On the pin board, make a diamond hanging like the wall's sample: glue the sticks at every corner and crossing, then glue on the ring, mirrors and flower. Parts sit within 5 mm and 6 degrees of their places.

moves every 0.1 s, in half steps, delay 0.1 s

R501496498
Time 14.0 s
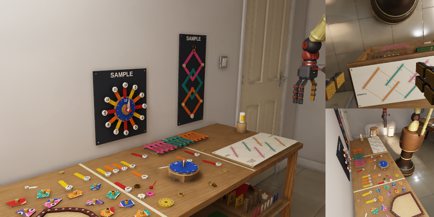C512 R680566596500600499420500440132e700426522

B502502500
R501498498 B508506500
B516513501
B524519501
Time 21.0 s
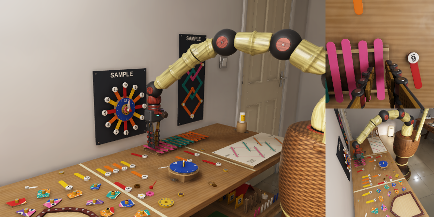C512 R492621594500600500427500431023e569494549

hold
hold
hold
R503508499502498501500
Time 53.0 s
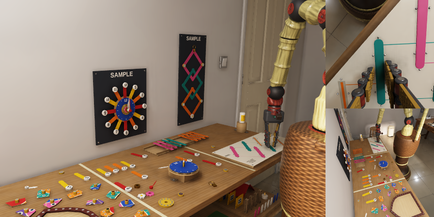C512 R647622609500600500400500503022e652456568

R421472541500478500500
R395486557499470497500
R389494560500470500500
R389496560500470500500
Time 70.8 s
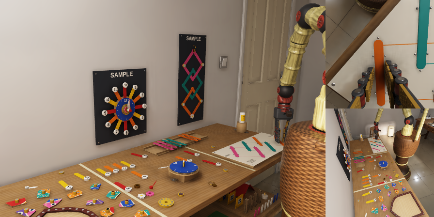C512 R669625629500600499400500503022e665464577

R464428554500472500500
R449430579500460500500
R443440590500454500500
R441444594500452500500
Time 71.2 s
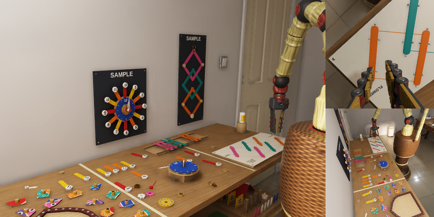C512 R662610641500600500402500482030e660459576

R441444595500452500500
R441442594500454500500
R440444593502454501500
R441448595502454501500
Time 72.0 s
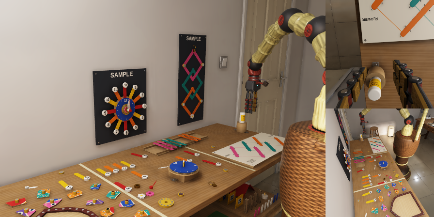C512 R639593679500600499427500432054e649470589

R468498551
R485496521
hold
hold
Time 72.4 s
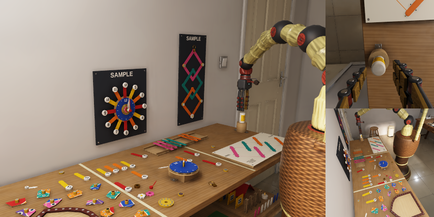C512 R632593691500600499427499431054e645480595

hold
hold
hold
R500512504500500500490
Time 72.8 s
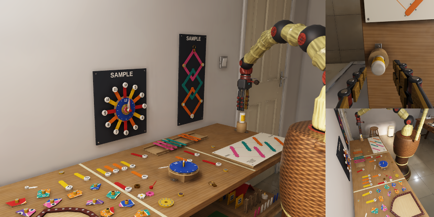C512 R632593691500600500427500431054e645480595

R501526507
R500542504
R499544502
R499542497
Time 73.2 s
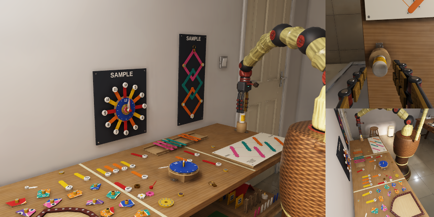C512 R632598692500600499427499431051e645485597

R500534496
R500518496
hold
hold
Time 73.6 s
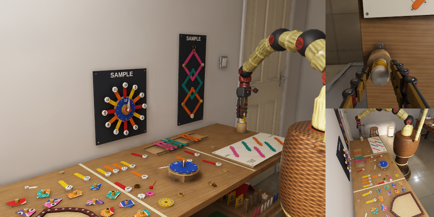C512 R632606693500600500427500432044e645489598

R500496496500500500486
hold
hold
hold
hold
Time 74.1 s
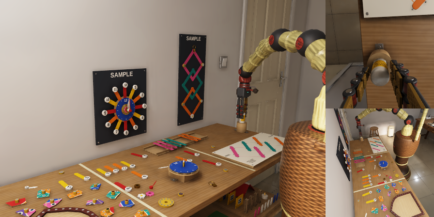C512 R632606692500600500427499432041e645489598

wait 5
R500494496
hold
hold
hold
R499476497
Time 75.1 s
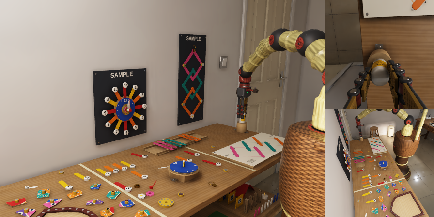C512 R632606692500600500427499432032e645489598

R499458497
R499436497
R500430491
R505428471
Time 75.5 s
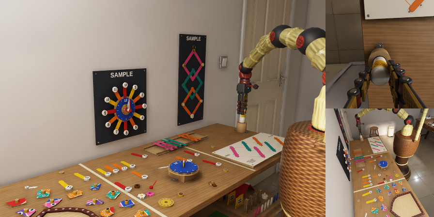C512 R632598692500600500427500431032e645485597

R509436446
R512464414
R515494391
R518526381
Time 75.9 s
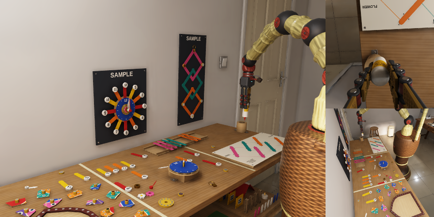C512 R634589677500600500427500432032e647466586

R517540387
R517546392
R515542400
R512530419
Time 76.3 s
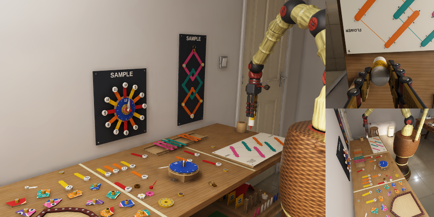C512 R637597658500600500427500432032e648459579

R509520442
R504508470
hold
Re495498511
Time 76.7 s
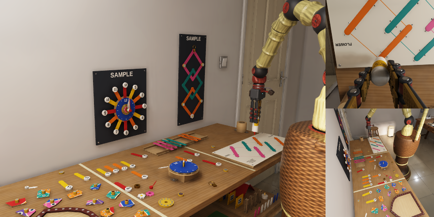C512 R638601648500600500427500432032e649456575

hold
hold
hold
R498500499
R497506501
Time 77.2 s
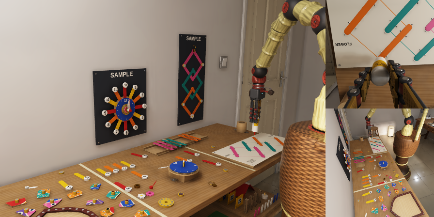C512 R638601648500600500427500432032e648456575

R497512501
R500514500
R500510496
hold
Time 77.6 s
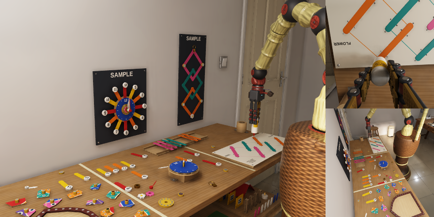C512 R638604649500600499427499432032e648458577

R500486496
R501478494
R500480478
R498492454
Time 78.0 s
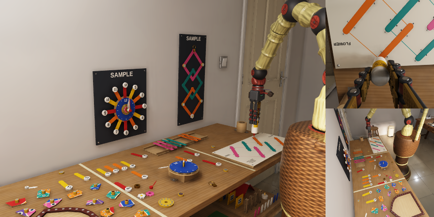C512 R638603648500600500427500432032e648457576

R497496427
R497496409
R499494414
R498498434
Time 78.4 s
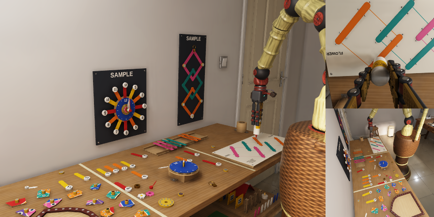C512 R638602636500600500427500432032e648451569

R499504466
R499514488
R500510500
hold
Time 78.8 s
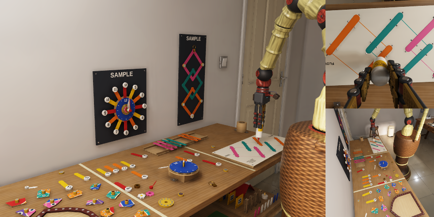C512 R637604627500600500427500432032e648450567

R500486496
R504478496
R520480497
R540492496
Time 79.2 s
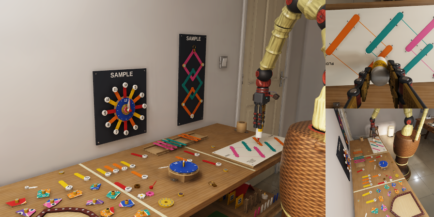C512 R637603627500600500427500432032e648449566

R551498497
R551498497
R532504498
R513510497
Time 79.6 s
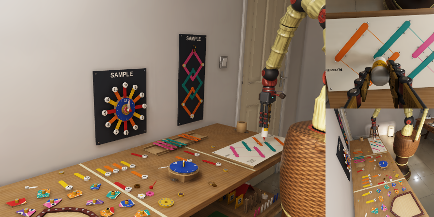C512 R648602627499600500427499432032e654448566

R499510497
hold
R499488497
R499478493
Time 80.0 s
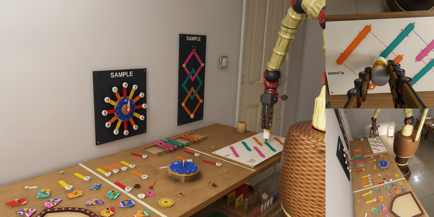C512 R648605627500600499427499432032e653449567

R498480477
R499490457
R498498445
R498498450
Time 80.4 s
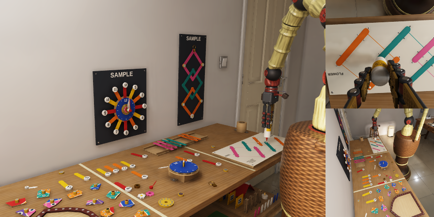C512 R648602622500600500427500432032e653446562

R499506466
R500510487
R499510497
hold
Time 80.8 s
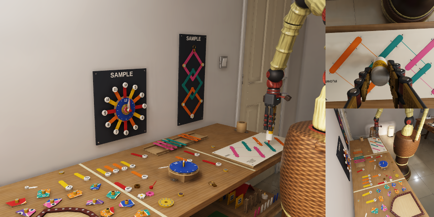C512 R648604616500600500427500432032e653445561

R499490497
R497480496
R479480496
R461490498
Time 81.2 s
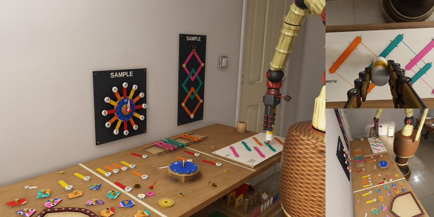C512 R647603616500600500427500432032e653445560

R447496498
R449498499
R467504499
R489510499
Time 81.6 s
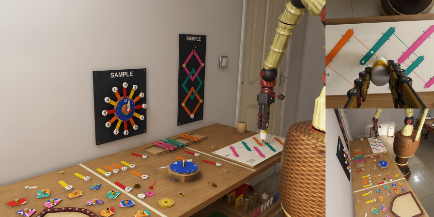C512 R638602617500600500427500432032e648445560

R502510496
hold
R499488497
R496480494
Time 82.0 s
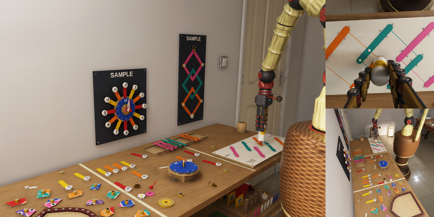C512 R637604617500600500427500432032e647446561

R478482478
R459490457
R446496448
R449498450
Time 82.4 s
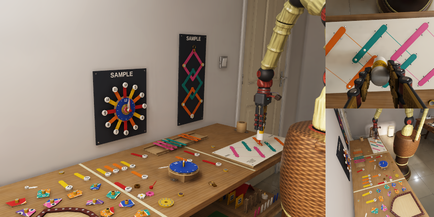C512 R632602612500600500427500432032e644443556

R468506466
R489510486
R501510498
R504502502
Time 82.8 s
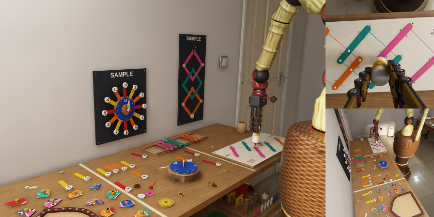C512 R626604606500600500427500432032e641444555

R503490499
R501480498
R499482497
hold
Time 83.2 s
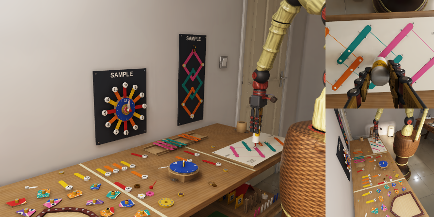C512 R626603606500600500427500432032e642443555

R501496498
hold
hold
hold
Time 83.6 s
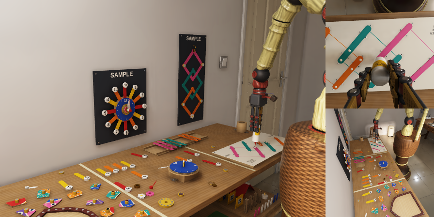C512 R626602606500600500427500432032e642443555

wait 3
R501498480
R502498461
R500498446
R501498449
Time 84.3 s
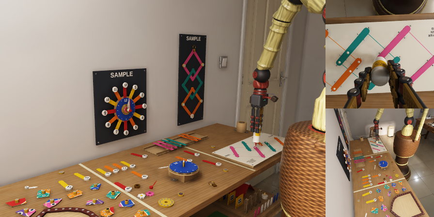C512 R626602603500600500427500432032e642442553

R500506464
R500512487
R501510498
hold
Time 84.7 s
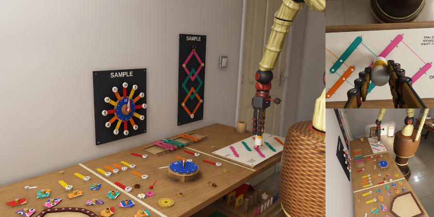C512 R626604596500600500427500432032e641441551

R503488499
R497480496
R480482499
R460490500
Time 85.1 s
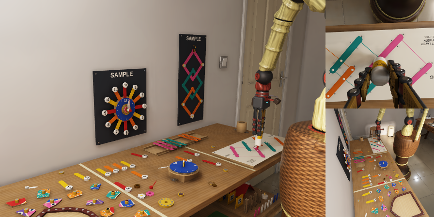C512 R626603596500600500427500432032e641440550

R448496501
R451498500
R470506498
R490512497
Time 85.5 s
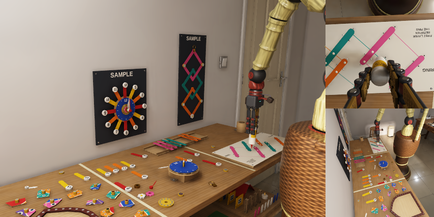C512 R616602597500600500427500432032e636442550

R502510496
hold
R502488501
R501480503
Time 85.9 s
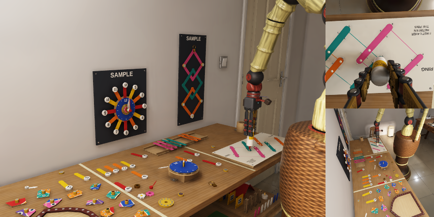C512 R616604596500600500427500432032e635442551

R501482521
R503492538
R503498551
R502498550
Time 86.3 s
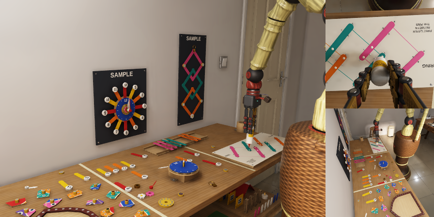C512 R616602600500600500427500432032e636442552

R503504530
R502512510
R502510496
hold
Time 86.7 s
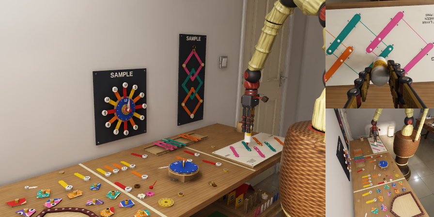C512 R616604607500600499427499432032e636445556

R501488498
R502480501
R502482519
R502490541
